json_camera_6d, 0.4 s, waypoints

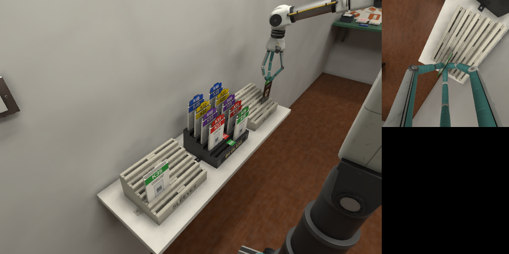R 393 -244 1157, 2 80 59, -76 -37 53, 2, tips 0 -9 200, 5 3 200, -6 3 200. Base. Camera 698, 0 -80 -60
{"arm": {"position": [0.393, -0.244, 1.157], "rotation": [-0.645, 0.463, -0.608, -0.764, -0.372, 0.527], "gripper": 0.002, "thumb": [0.000, -0.009, 0.200], "index": [0.005, 0.003, 0.200], "middle": [-0.006, 0.003, 0.200]}, "base": [0.000, 0.000, 0.000]}

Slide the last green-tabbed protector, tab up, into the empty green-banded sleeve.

{"arm": {"position": [0.393, -0.259, 1.145], "rotation": [-0.645, 0.463, -0.608, -0.764, -0.372, 0.527], "gripper": 0.009, "thumb": [0.000, 0.006, 0.194], "index": [-0.011, -0.007, 0.192], "middle": [0.012, -0.007, 0.191]}, "base": [0.000, 0.000, 0.000]}
